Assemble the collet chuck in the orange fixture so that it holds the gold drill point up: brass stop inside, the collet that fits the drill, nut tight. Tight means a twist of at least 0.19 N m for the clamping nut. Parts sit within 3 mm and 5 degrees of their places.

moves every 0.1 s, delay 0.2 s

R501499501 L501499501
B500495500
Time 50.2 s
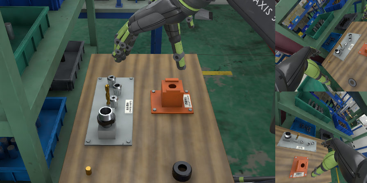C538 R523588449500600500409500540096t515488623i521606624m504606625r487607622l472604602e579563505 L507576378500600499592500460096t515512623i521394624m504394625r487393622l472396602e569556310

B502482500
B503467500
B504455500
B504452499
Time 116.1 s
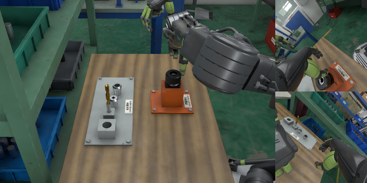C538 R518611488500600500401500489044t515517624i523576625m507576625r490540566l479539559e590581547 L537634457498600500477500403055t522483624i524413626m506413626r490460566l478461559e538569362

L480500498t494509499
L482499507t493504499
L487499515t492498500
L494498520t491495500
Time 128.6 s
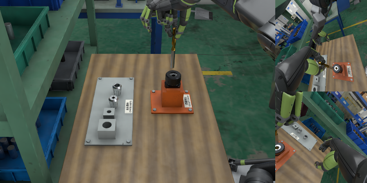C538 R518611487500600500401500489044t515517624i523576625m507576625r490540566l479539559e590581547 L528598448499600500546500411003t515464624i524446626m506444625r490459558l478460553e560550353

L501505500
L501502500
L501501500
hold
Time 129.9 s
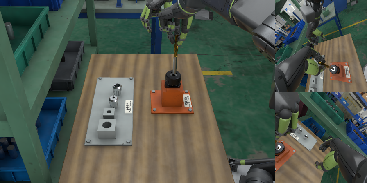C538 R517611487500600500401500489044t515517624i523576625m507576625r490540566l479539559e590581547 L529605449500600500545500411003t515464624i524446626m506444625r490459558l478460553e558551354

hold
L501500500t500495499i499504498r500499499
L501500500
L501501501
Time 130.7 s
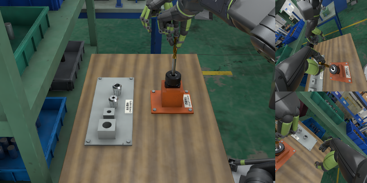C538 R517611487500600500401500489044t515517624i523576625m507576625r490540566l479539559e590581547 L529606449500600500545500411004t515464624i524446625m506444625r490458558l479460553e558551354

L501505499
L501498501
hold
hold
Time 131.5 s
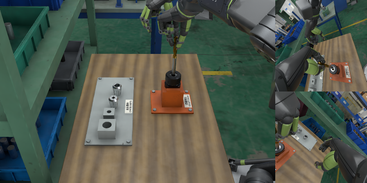C538 R517611487500600500401500489044t515517624i523576625m507576625r490540566l479539559e590581547 L529607449500600500545500411003t515464624i524447625m506444625r490458558l479460553e558551354

L501494498t500494498i500502500
L501495498
L501497497
hold
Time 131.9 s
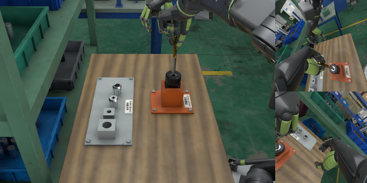C538 R517611487500600500401500489044t515517624i523576625m507576625r490540566l479539559e590581547 L529605449500600500545500411003t515464624i524446625m506444625r490458558l479460553e558551354

hold
L502500500
hold
hold
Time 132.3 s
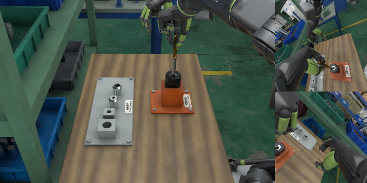C538 R517611487500600500401500489044t515517624i523576625m507576625r490540566l479539559e590581547 L529605448500600500545500411003t515464624i524446626m506444625r490458558l479460553e558551353

L501499501
hold
hold
hold
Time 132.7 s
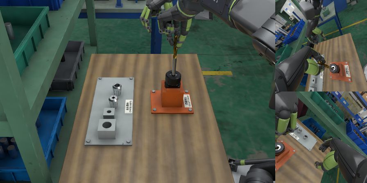C538 R517611487500600500401500489044t515517624i523576625m507576625r490540566l479539559e590581547 L529606448500600500545500411003t515464624i524446626m506444625r490458558l479460553e558551353

hold
L502499501
L502500503
L502500504
L502500503
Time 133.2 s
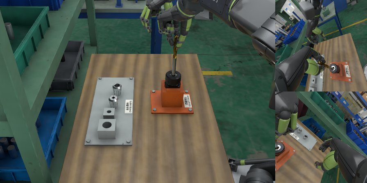C538 R517611487500600500401500489044t515517624i523576625m507576625r490540566l479539559e590581547 L529606448500600500545500411003t515464624i524446626m506444625r490458558l479460553e558551353

L501500502
L501501501
hold
L502500500
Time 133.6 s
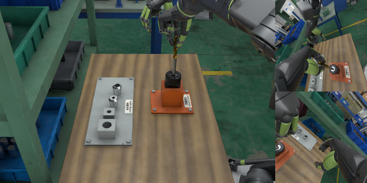C538 R517611487500600500401500489044t515517624i523576625m507576625r490540566l479539559e590581547 L529606449500600500545500411003t515464624i524446626m506444625r490458558l479460553e558551354

L501500500
L501501500
L501502500
L502503500
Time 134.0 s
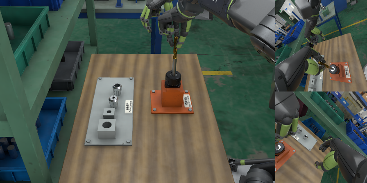C538 R517611487500600500401500489044t515517624i523576625m507576625r490540566l479539559e590581547 L529607449500600500545500411003t515464624i524446626m506444625r490458558l479460553e558551354

L502504499
L501504499
L501504499
L501504498t501494498i499503499
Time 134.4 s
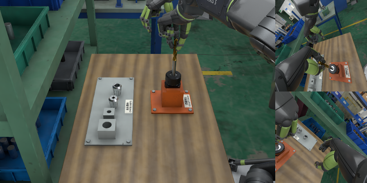C538 R517611487500600500401500489044t515517624i523576625m507576625r490540566l479539559e590581547 L529609449500600500545500411003t515464624i524446626m506444625r490458558l479460553e557551354

L501504498
L502504499
L502504500
L501504500
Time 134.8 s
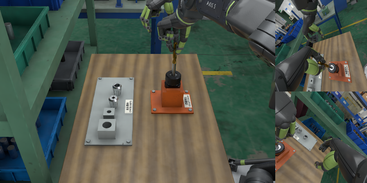C538 R517611487500600500401500489044t515517624i523576625m507576625r490540566l479539559e590581547 L529611448500600500545500411003t515464624i524447626m506444625r490458558l479460553e557552353

L501505501
L501505501
L501504500
L501504500
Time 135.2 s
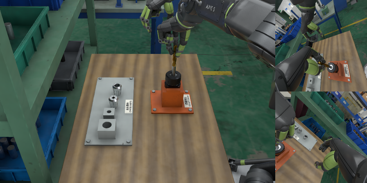C538 R517611487500600500401500489044t515517624i523576625m507576625r490540566l479539559e590581547 L529614448500600500545500411003t515464624i524447626m506444625r490458558l479460553e557552354

L502504500
L502505500
L501505500
L501504501
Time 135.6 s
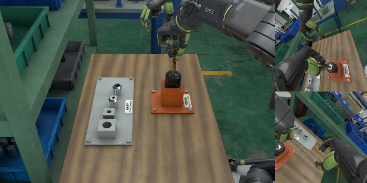C538 R517611487500600500401500489044t515517624i523576625m507576625r490540566l479539559e590581547 L529616448500600500545500411003t515464624i524447626m506444625r490458558l479460553e556552354

L501504501
L501504500
L501499500
hold
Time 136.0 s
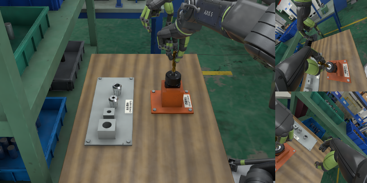C538 R517611487500600500401500489044t515517624i523576625m507576625r490540566l479539559e590581547 L529619448500600500545500411003t515464624i524447626m506444625r490458558l479460553e556552354

hold
hold
hold
hold
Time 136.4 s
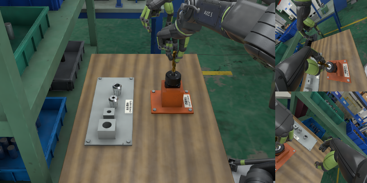C538 R517611487500600500401500489044t515517624i523576625m507576625r490540566l479539559e590581547 L529619448500600500545500411003t515463624i524447626m506444625r490458558l479460553e556552354

Rt500499500i500501500m500502500 Lt500495499
R502501496497497499500t500498500i500502500 Lt500498499i499501499m500501499
R502504491494494498500t500495500i500505500m500504500 Lt500501500i500499500m500499500
R501507486491491497500t500496500i500504500 L501498500t500502500i500498500m500498500
R501509482489488496500t500495500i500505500m500505500 L501497500t500504500i500496500m500496500
R502510481488487495500t500496500m500504500 L502493500t500512500i501486500m500488500r500500502l500500502
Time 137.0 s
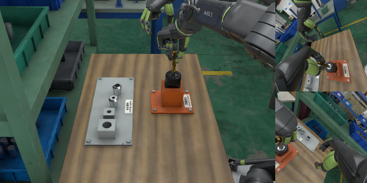C538 R518613484502600494402501483050t515514624i523580625m507579625r490540566l479539559e590583547 L529619448500600500545500411005t515465624i524445626m506443625r490458558l479460553e556552354

R502511481487488495500t500495500i500505500m500505500 L502487500t500513500i499484499m500486500l500501504
R502510480487488496500t500496500i500504500m500504500 L502476500t500509500i500487500m500490500r500503504
R502510481488488496500t500495500i500505500m500505500 L500468497i499495500r500503504l501501504
R502510481488488495500t500495500i500504500m500505500 L494471484r500502503
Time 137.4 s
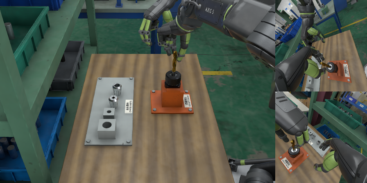C538 R518618475513597478407504464061t515509624i523585625m507585625r490540566l479539559e587592547 L529615448500600500545500411030t515476624i524431625m506431625r490458560l478460556e556552354

R502511480488488495500t500495500i500505500m500505500 L488481470r500500502
R502513480489488496500t500496500i500504500m500504500 L484497460r500500502l500500501
R504513479490490497500 L483509458r500499502l500500501
R511513477494494498500 L484513461
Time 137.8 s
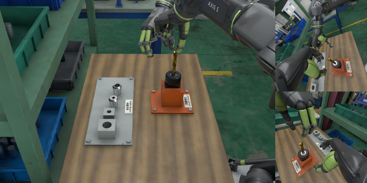C538 R519622466525590464415502447072t515503624i524590625m507591625r490540566l479539559e583601543 L525604439500600500545500411034t515478624i524429625m506429625r490461564l479461559e559556347

R518511476 L487511467499500501500r500499501
R518507482 L492507478
R512504488 L496504487
R506502495 L498501495
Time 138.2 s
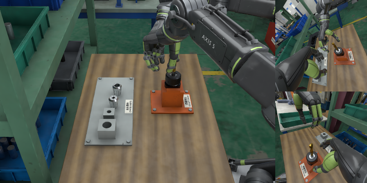C538 R524628455530587460420500440075t515502624i524592625m507592625r490540566l479539559e581609540 L518610423500600500545500411034t515478624i523429625m506429625r490460566l479461559e561570335

hold
L501499501
hold
R502499500
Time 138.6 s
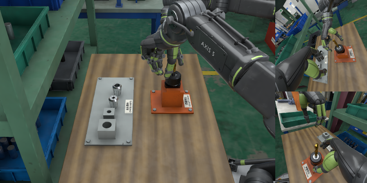C538 R526629453530587460420500440075t515502624i524592625m507592625r490540566l479539559e581609540 L517611421500600500545500411034t515478624i523429625m506429625r490460566l479461559e561573333

R504501497
R505504495t500501500i500498500m500499500
R506509493t500506500i500496500m500497500r500500499l500500499
R506514493t500502500i500498500r500500501l500500501
R504514496t500505500i500497500m500497500r500500499l500499500
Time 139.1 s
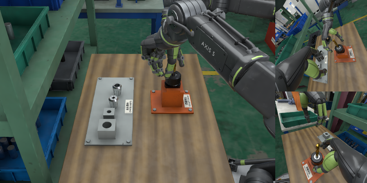C538 R527630452530587460420500440075t515502624i524592625m507592625r490540566l479539559e581610540 L517611421500600500545500411034t515478624i523429625m506429625r490460566l479461559e561573333

R502510500t500499500i501500500m500499500r500500501l500500501
R502505501i500501500
Ri500501500
hold
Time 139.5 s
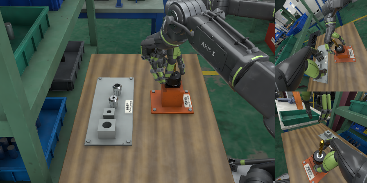C538 R528636450530587460420500440067t515506625i524588625m507589625r490540566l479539559e581613540 L517611421500600500545500411034t515478624i523429625m506429625r490460566l479461559e561573333

Rt500505500i500493500m500494500
Rt500511500i500487500m500488500
Rt500511500i500487500m500488500
Rt500511500i500488500m500488500
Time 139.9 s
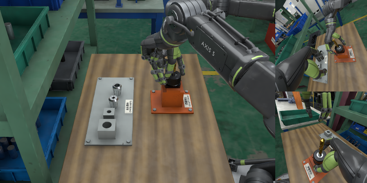C538 R528636450530587460420500440063t515507625i524585625m507586625r490540566l478539560e581613540 L517611421500600500545500411034t515478624i523429625m506429625r490460566l479461559e561573333

Rt500510500i500488500m500488500
Rt500498500i500497500m500494500
Rt501511498i499495499m499495498r500500498l500500499
R502499501t502525494i498490497m499490496r500500497l501500497
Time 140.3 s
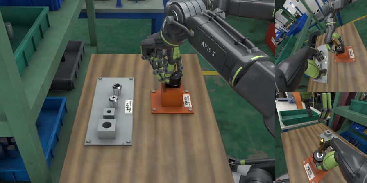C538 R528636450530587460420500440044t515515625i524573626m507574626r490540566l478539560e581613540 L517611421500600500545500411034t515478624i523429625m506429625r490460566l479461559e561573333

Rt503536490i498485496m499486494
Rt502533491r500500497l501501497
Rt503535490i498481496m500481494r500500497l501500497 L501499500
Ri498481495r500500497
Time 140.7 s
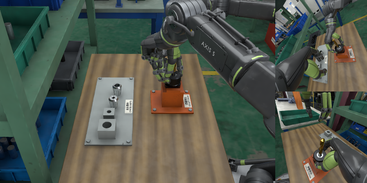C538 R528636450530587460420500440042t515517624i524573625m506574625r490540564l479539557e581613540 L517611421500600500545500411034t515478624i523429625m506429625r490460566l479461559e561573333

Rr500500497l500500498
hold
Rt502535489m499482494r500501497l500500498
R501499501499501500500
R502499501499508500500r500501498l500501498
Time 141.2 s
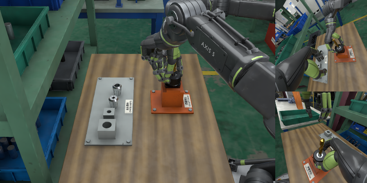C538 R528636450530587460420500440041t516517625i524573625m507573625r490540560l479540554e581613540 L517611421500600500545500411034t515478624i523429625m506429625r490460566l479461559e561573333

R502498502500516500500
R503498502500519500500
R503499502500519500500r499501499l500501499
R503499502500518500500
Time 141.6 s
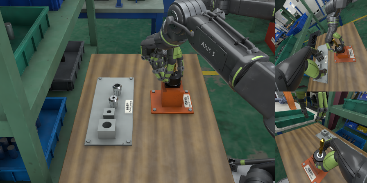C538 R528636450523587456411500454041t515517624i524573625m506574625r490541557l478541552e583612542 L517611421500600500545500411034t515478624i523429625m506429625r490460566l479461559e561573333

R503499501500519499500
R504499501500520499500t503535490r500502499
R504499501500519500500
R504499501500519500500
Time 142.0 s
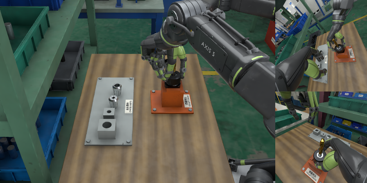C538 R528636450510587451402500481041t515517624i524573625m506574625r490542556l478541551e585608545 L517611421500600500545500411034t515478624i523429625m506429625r490460566l479461559e561573333

R504499501500519499500
R504499501500519499500
R504499500500519500500
R504499500500519500500
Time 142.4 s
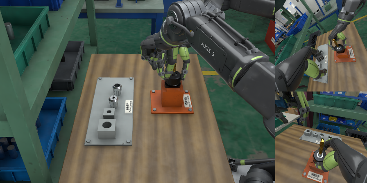C538 R528636450495587450400500510041t515517624i524573625m506574625r490543556l478541551e583607544 L517611421500600500545500411034t515478624i523429625m506429625r490460566l479461559e561573333

R504499500500519499500
R504499500500519499500
R504499500500519500500
R504499499500519500500
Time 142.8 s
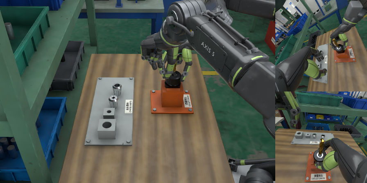C538 R529636450481587454407500538041t515517624i524573625m506574625r490543556l478541551e579605538 L517611421500600500545500411034t515478624i523429625m506429625r490460566l479461559e561573333

R504499499500519499500e488493477
R504499499500519499500e489483477
R504500499500519499500e491473476
R504500498500519499500e492469473
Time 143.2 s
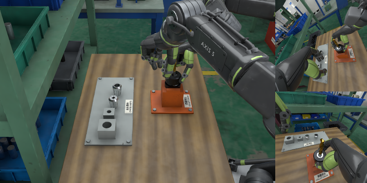C538 R529636450468586461422500563041t514517624i524573625m506574625r490543556l478541551e574603530 L517611421500600500545500411034t515478624i523429625m506429625r490460566l479461559e561573333

R504500498500519499500e493473471
R504500498500519499500e494480472
R504500498500519499500e496481472
R504500498500519499500e496488472
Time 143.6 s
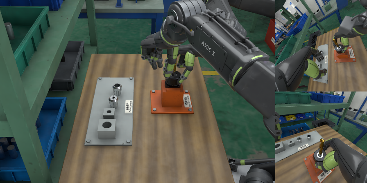C538 R529636450458586471443500582041t514517624i524573625m506574625r490543556l478541551e571592519 L517611421500600500545500411034t515478624i523429625m506429625r490460566l479461559e561573333

R504500498500519499500e496492471
R504500498500519499500e498489473
R503500498500519499500
R503500497500519499500e498499475
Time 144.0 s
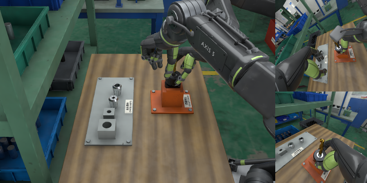C538 R529636450452586485470500595041t515517624i524573625m506574625r490543556l478541551e569586508 L517611421500600500545500411034t515478624i523429625m506429625r490460566l479461559e561573333

R503500497499518499500e500494476
R503500498499511499500
Rt505535490
hold
